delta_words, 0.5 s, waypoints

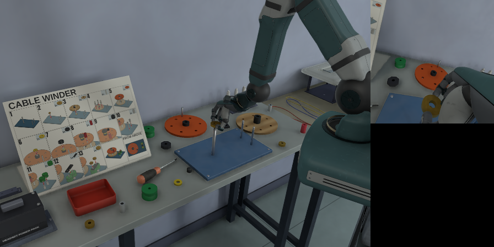R 129 648 1130, -38 92 -10, -25 0 97, 20, tips 18 22 106, 17 70 108, 6 45 65. Base. Camera 787, 2 49 87, 100 -3 0

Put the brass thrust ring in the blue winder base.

R left 1 down 12 tipaway 0 close 15t500502499i501496499m500500500
